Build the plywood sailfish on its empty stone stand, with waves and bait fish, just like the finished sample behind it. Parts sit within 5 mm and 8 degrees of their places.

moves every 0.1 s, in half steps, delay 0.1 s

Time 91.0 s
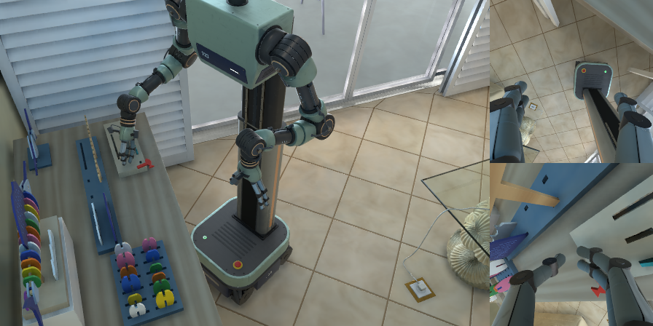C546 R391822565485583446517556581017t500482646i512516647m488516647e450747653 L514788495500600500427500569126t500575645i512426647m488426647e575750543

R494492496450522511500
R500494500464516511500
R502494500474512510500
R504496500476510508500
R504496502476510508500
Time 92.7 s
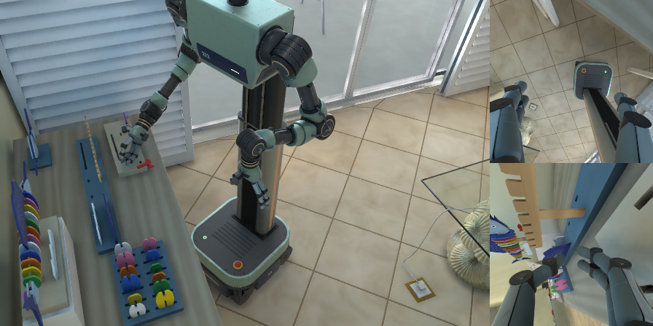C546 R391819565458542419519591537017t500482646i512516647m488516647e461746655 L515788495500600500427500569126t500575645i512426647m488426647e575750543

B498518475
B496532457
B496544442
B495551433
B496553430
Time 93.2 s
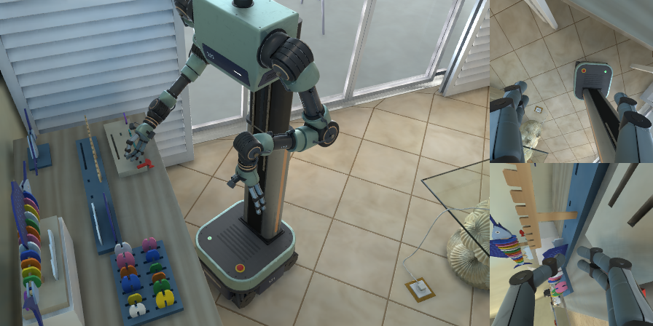C546 R399819572448542425524591534017t500482646i512516647m488516647e485746652 L513788488500600500437500578126t500575645i512426647m488426647e581750522

B495551431
B496544441
B497534453
B498522469
hold
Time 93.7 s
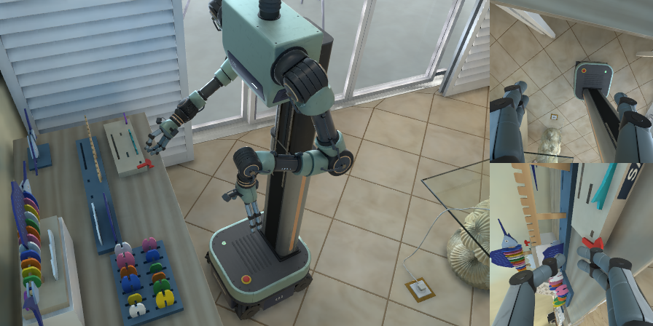C546 R417819580434542438530591529017t500482646i512516647m488516647e514746642 L510788473500600500455500589126t500575645i512426647m488426647e582750498

hold
hold
hold
hold
hold
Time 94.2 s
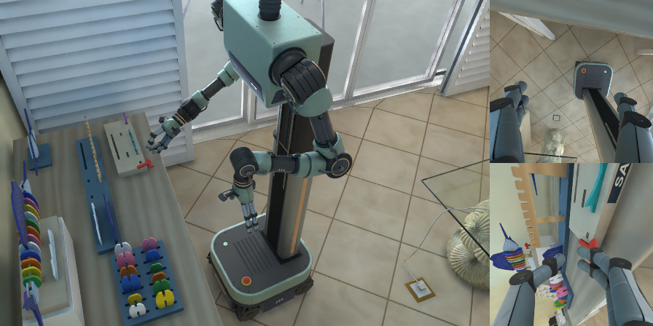C546 R416819582433542439531591528017t500482646i512516647m488516647e514746642 L509788474500600500456500590126t500575645i512426647m488426647e582750498

R506522496
R506550500500502500500
R504562502500504500500
R502556500
R500542498
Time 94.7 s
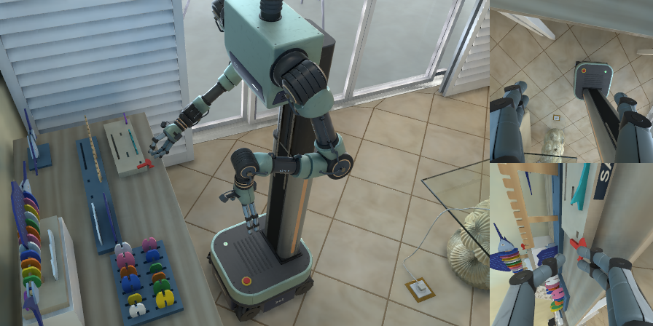C546 R418828581432542440531591528017t500482646i512516647m488516647e511750636 L509788474500600500456500590126t500575645i512426647m488426647e582750498

R498526496
R498512496
hold
hold
hold
